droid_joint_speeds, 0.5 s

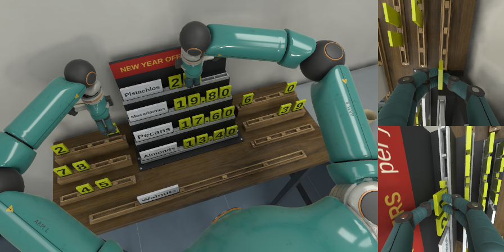R joints 130 44 -75 85 -96 91 72, 603 -29 240, 42 -4 -91, -91 3 -42, 8, tips 0 -16 147, 12 9 146, -12 10 145. L joints 118 73 -79 90 -78 92 43, 561 259 153, 2 0 -100, 100 -2 2, 3, tips 0 10 145, 12 -11 146, -12 -10 146. Torso joints 388. Base. Camera 56 124 803, 54 -14 -83, -31 -95 -4

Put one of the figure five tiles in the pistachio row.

[0.04, 0.13, 0.07, 0.03, 0.11, 0.10, -0.09, 0.83, 0.000, -0.010, -0.002, 0.000, 0.016, 0.002, 0.000, 0.014, 0.002, 0.25, -0.11, 0.13, 0.15, 0.08, 0.18, 0.35, 1.00, 0.000, 0.000, 0.000, 0.000, 0.000, 0.000, 0.000, 0.000, 0.000, 0.000, 0.000, 0.000, 0.000]
